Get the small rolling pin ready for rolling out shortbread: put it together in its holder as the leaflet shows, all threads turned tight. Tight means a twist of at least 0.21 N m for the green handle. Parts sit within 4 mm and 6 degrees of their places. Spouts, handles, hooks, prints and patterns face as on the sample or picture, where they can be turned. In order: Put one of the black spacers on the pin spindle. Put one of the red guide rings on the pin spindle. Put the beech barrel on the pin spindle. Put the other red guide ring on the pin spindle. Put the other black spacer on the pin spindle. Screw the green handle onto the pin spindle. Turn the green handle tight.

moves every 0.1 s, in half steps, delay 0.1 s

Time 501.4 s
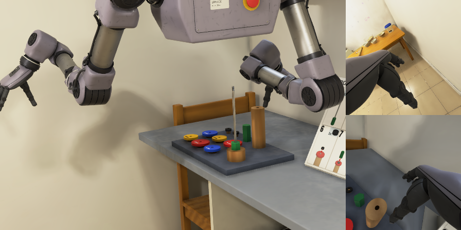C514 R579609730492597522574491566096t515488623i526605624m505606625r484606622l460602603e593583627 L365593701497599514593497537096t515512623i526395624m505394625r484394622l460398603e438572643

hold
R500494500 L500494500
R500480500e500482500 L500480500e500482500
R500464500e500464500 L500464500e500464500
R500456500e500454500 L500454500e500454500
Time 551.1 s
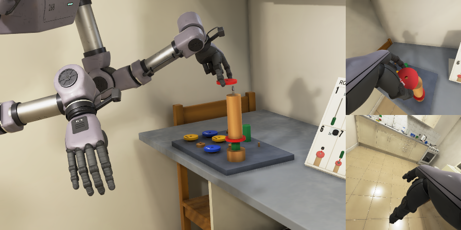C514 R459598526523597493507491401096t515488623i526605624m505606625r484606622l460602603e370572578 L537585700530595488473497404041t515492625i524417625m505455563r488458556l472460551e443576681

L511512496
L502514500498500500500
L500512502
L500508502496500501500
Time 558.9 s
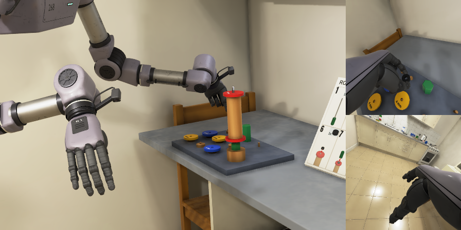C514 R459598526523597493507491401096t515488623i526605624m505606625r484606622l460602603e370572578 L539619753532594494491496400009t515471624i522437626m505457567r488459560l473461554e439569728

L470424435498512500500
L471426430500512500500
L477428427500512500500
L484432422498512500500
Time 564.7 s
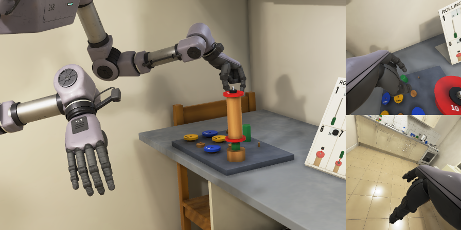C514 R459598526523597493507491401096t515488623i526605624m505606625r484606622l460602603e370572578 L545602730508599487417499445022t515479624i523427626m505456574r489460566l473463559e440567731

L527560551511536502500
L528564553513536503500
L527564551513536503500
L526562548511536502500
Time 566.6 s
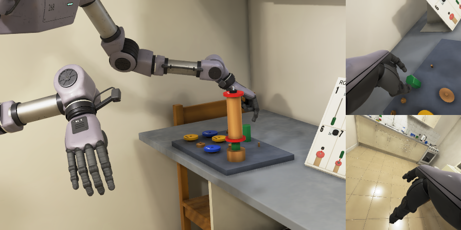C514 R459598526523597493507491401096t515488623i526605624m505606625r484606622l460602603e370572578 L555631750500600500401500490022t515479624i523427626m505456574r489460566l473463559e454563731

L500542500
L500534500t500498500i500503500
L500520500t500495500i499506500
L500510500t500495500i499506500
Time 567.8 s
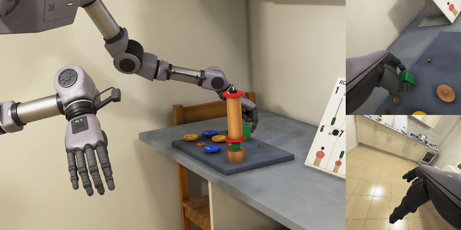C514 R459598526523597493507491401096t515488623i526605624m505606625r484606622l460602603e370572578 L555639750500600500401500490012t514473624i522436625m505456571r489460562l473463556e457564727

L500496500m500500497l500500498
L500478498m500500497r500500497l500500498
L497454496500498500500
L493428485500494500500m500500497r500499497l500499498
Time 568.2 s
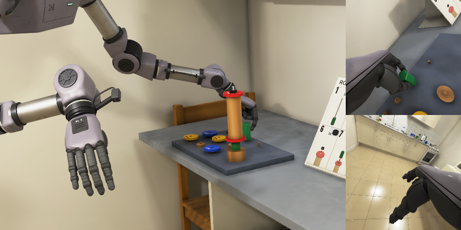C514 R459598526523597493507491401096t515488623i526605624m505606625r484606622l460602603e370572578 L555632749500600500401500489012t514473624i522436626m505456567r489460559l473463554e455564729

L486410470500492500500
L478404454500488500500t504487497m500500497r500499498l500499498
L472406447500486500500
L472406443498484500500
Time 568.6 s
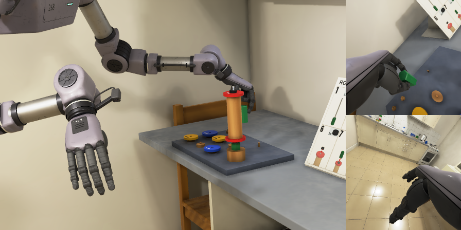C514 R459598526523597493507491401096t515488623i526605624m505606625r484606622l460602603e370572578 L550612739501600500402501480012t515473624i522436626m505456564r488459557l473461552e445564735

L472404443498484502500m500499498r500499499l500499499
L474404442500484502500
L473404438500484502500
L473408432498482500500
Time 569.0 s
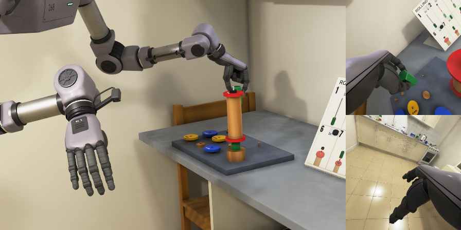C514 R459598526523597493507491401096t515488623i526605624m505606625r484606622l460602603e370572578 L545595728500600501405501470012t515473624i522436626m505455562r488458556l472461551e442565734

L474414426498480500500
L475424419500480502500
L477436419500480502500
L484456432498484502500
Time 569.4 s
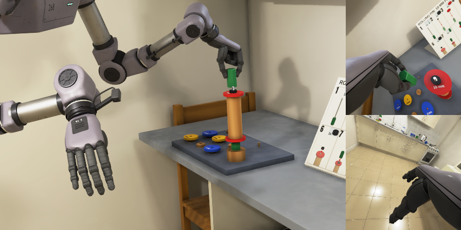C514 R459598526523597493507491401096t515488623i526605624m505606625r484606622l460602603e370572578 L539579713501600500410501456012t515473624i522436626m505455562r488458556l472461551e448573713

L489474449498488502500
L494488473500494502500
hold
hold
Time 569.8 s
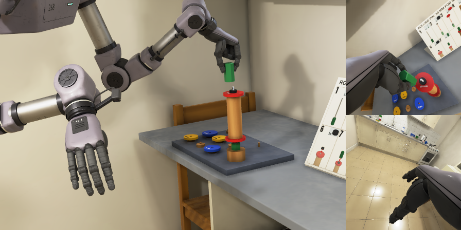C514 R459598526523597493507491401096t515488623i526605624m505606625r484606622l460602603e370572578 L538575706500600500413500451012t515473624i522436626m505455562r488458556l472461551e450574700

L502500500
hold
hold
hold
L506502482
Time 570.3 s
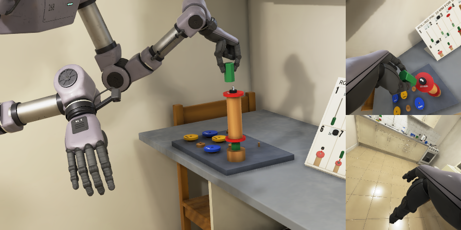C514 R459598526523597493507491401096t515488623i526605624m505606625r484606622l460602603e370572578 L538575706500600500413500451012t515473624i522436626m505455562r488458556l472461551e451574700

L514504468498500502500
L513506467
L508508480
L502512489
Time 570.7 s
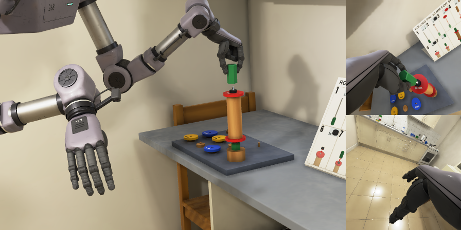C514 R459598526523597493507491401096t515488623i526605624m505606625r484606622l460602603e370572578 L540576700499600499413499451012t515473624i522436626m505455562r488458556l472461551e453574692

L502512498
L500514500
L500512500t502486496r500499500l500499499
L500510500
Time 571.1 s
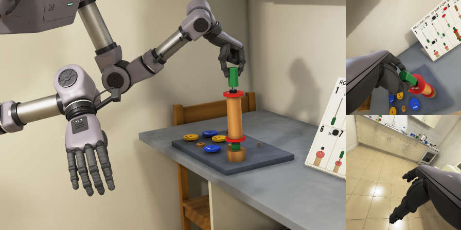C514 R459598526523597493507491401096t515488623i526605624m505606625r484606622l460602603e370572578 L540579700499600499413499451012t515473624i522436626m505455562r488457556l472460551e451574691

L500508500502500498500
hold
hold
hold
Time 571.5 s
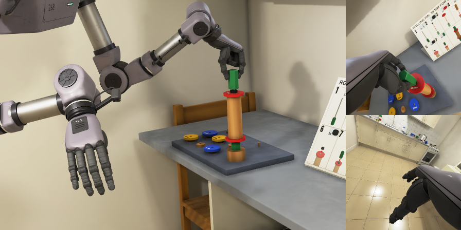C514 R459598526523597493507491401096t515488623i526605624m505606625r484606622l460602603e370572578 L540580700500600500413500451012t514472624i522436626m505455562r488457556l472460550e450575691

hold
L498500500500504500500
L500500500500520500500
L500502500500538500500
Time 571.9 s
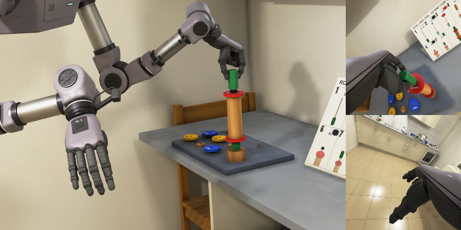C514 R459598526523597493507491401096t515488623i526605624m505606625r484606622l460602603e370572578 L540580700500600500410500457012t515473624i522436626m505455562r488457556l472460550e450575693

L502502502500566500500
L504502501500590500500
L504500501500604500500
L502502500498608500500
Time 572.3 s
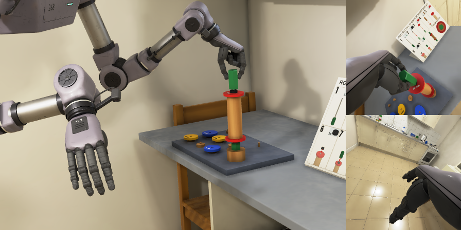C514 R459598527523597493507491401096t515488623i526605624m505606625r484606622l460602603e370572578 L541580700500600501400500504012t515473624i522436626m505455562r488457556l472460550e448571716

L502502498498612500500
L502502498498608500500
L502502498498610500500
L502502500498610500500
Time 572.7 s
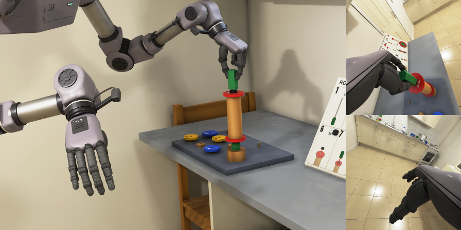C514 R459598527523597493507491401096t515488623i526605624m505606625r484606622l460602603e370572578 L541580699500600501441499580012t515473624i522436626m505455562r488457556l472460550e455559737

L502502498498610502500
L501502496498604502500
L499500496498584500500
L500500498498562500500
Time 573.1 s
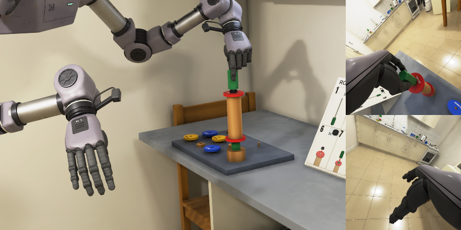C514 R459598526523597493507491401096t515488623i526605624m505606625r484606622l460602603e370572578 L542580699501600500503500600012t515473624i522436626m505455562r488457556l472460550e470555729

L500500498500534502500
hold
hold
hold
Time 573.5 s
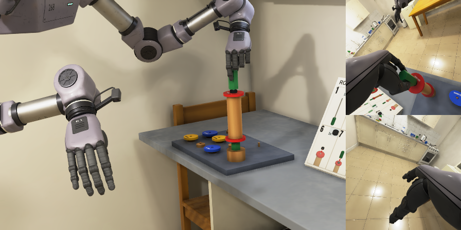C514 R459598526523597493507491401096t515488623i526605624m505606625r484606622l460602603e370572578 L541580698500600500524500597012t515473624i522436626m505455562r488457556l472460550e474555725

L500502500t501493498i499507498
L500502500500496500500t501500500i500501500
L498502502500482500500t500501500i500499500
L498502502500460500500
L501502504500430500500t500501500i500499500
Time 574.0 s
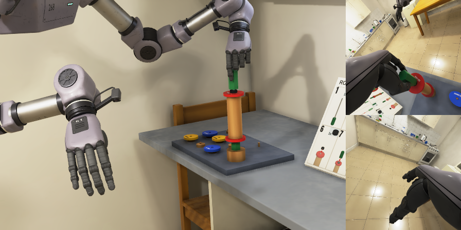C514 R459598526523597493507491401096t515488623i526605624m505606625r484606622l460602603e370572578 L541580698500600500510500599015t515474624i522434626m505455562r488457556l472460550e471555729

L501500504500408500500i500499500
L499500504500396500500t500503500i500497500
L498500502500390498500t501503500
L498500500500388498500i500498499
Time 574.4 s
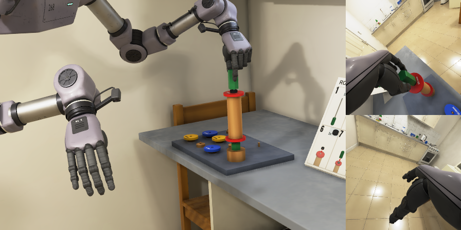C514 R459598526523597493507491401096t515488623i526605624m505606625r484606622l460602603e370572578 L541580699499600501441499581019t515477624i522431626m505455562r488457556l472460550e455558738

L498500500500388498500t501500500m500501503r500501502l500501502
L498500500500388498500t500499500m500502507r500501505l500501504
L496500501502388498500m500501509r500501505l500501505
L496500501502386500500i500501500r500501505l500501505
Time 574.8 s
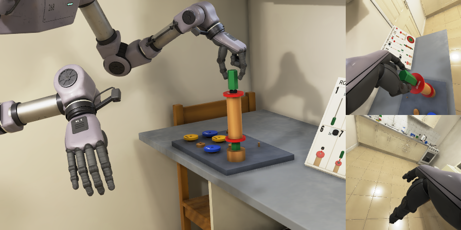C514 R459598527523597493507491401096t515488623i526605624m505606625r484606622l460602603e370572578 L541580700500600499401500513019t515478624i523429625m505457569r488458560l472461554e447571718

L496500499502388502500m500500504r500501504l500501504
L496500499502388502500m500500502r500502504l500501503
L495500497502388502500m500500502l500501502
L497500496502390502500r500501502
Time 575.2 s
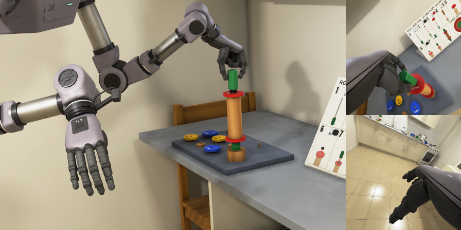C514 R459598526523597493507491401096t515488623i526605624m505606625r484606622l460602603e370572579 L540580700501600499423500436019t515477624i523430625m505457573r489460565l473462558e451574687

L499500496502396502500t500498500l500500501
L499498496502412502500t500499500i500503500l500500501
L497498496503436504500
L498500498502464502500t500501500i500503500
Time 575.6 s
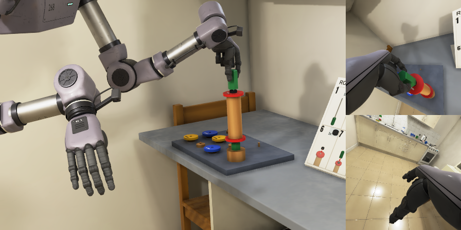C514 R459598526523597493507491401096t515488623i526605624m505606625r484606622l460602603e370572578 L540580699501600500470500404017t515476624i522432625m505457574r489460566l473462559e461570677

L500500500500490502500i500503500
L500500500500518502500i500503500
L502500500500540500500t500498500i500499500
L500502500500570500500t501493499i500504499m500500499r500500499l500500499
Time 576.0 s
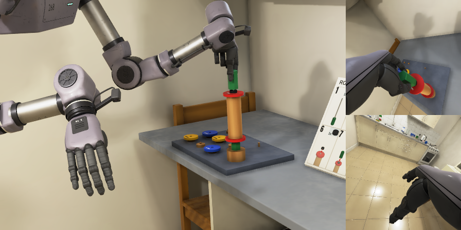C514 R459598526523597493507491401096t515488623i526605624m505606625r484606622l460602603e370572578 L540580699500600500467500406016t515477624i522435625m505457574r489460566l473462560e460570677

L501502504500594500500t501488498i499508498m500500497r500500497l500500497
L501500504500606500500t501487497i499512497
L503500504500610500500m500500497r500500497
L504500501500612500500t501487497i499512496m500500497r500500497l500500498
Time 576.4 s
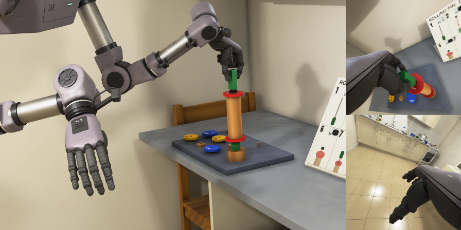C514 R459598526523597493507491401096t515488623i526605624m505606625r484606622l460602603e370572578 L540580700500600500418500442013t515474624i522435625m505457571r489460563l473462557e450575691

L504500501500614500500m500500497l500500498
L502500500498614500500m500500497r500500497l500500498
L502500498498616500500m500500497r500499497l500500498
L500500498498614500500
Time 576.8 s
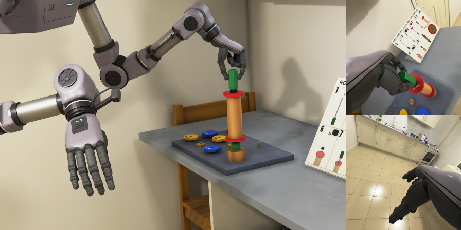C514 R459598527523597493507491401096t515488623i526605624m505606625r484606622l460602603e370572578 L541580700500600502405499531013t514474624i522436625m505457567r489460559l473462554e448569723

L502500498496612501500i499511497m500500497r500499498l500499498
L502500500496612503500
L502500500498610500500
L502500498498610500500m500499499r500499499l500499498
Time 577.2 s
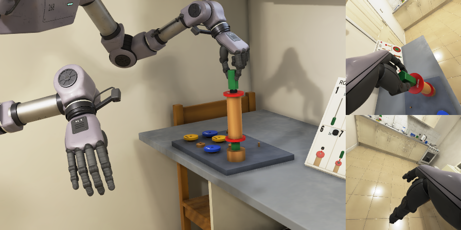C514 R459598526523597493507491401096t515488623i526605624m505606625r484606622l460602603e370572578 L541581699500600501448499586013t514474624i522436625m505457564r488459557l473461553e458557737

L500500498498604502500
L499498496498588502500
L499498496498566502500
L500498498500538502500
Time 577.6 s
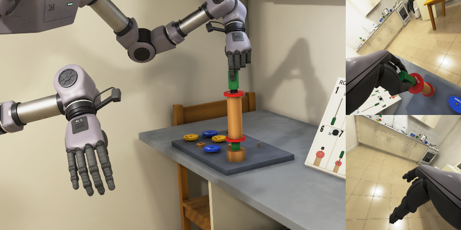C514 R459598526523597493507491401096t515488623i526605624m505606625r484606622l460602603e370572578 L541580699500600500514500599013t514474624i522435625m505456563r488458556l472461551e472555727

hold
hold
hold
hold
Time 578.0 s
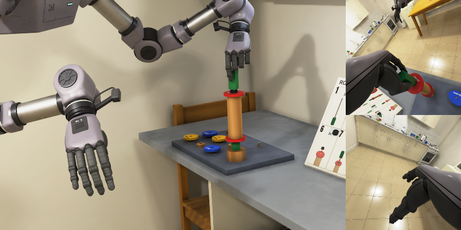C514 R459598526523597493507491401096t515488623i526605624m505606625r484606622l460602603e370572578 L541580698500600500524500597013t514474624i522435625m505456563r488458556l472461551e474555725

hold
Lt502494499i500506499
L500500502500496498500t501500500i500501500
L500500502500480498500t500501500i500499500
L500500502500460500500
L500500502500432500500t500501500i500499500
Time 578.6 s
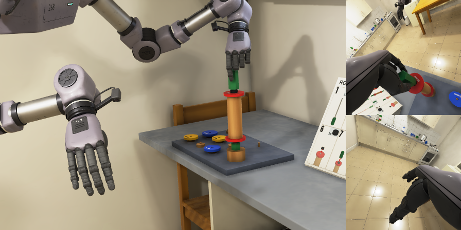C514 R459598526523597493507491401096t515488623i526605624m505606625r484606622l460602603e370572578 L541580699500600500510500600015t514475624i522434626m505456563r488458556l472461551e471555729

L501500504500408500500i500499500
L497502505500396500500t500502500i500498500
L498502502500390500500t500502500
L498500500500390498500
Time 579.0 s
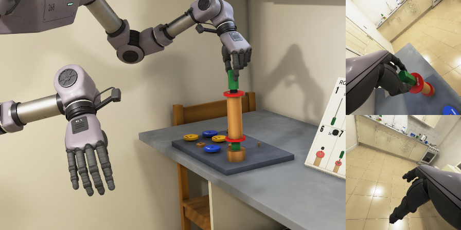C514 R459598526523597493507491401096t515488623i526605624m505606625r484606622l460602603e370572578 L541580699499600501434499575019t514477624i522432626m505456563r488458556l472461551e455558738

L498500500500388498500
L496500501500388498500i500499500m500501505r500501504l500501504
L498500502500388498500m500501507r500501505l501502505
L496500501502390500500t501500500i500499500m500501507r500501505l501502505
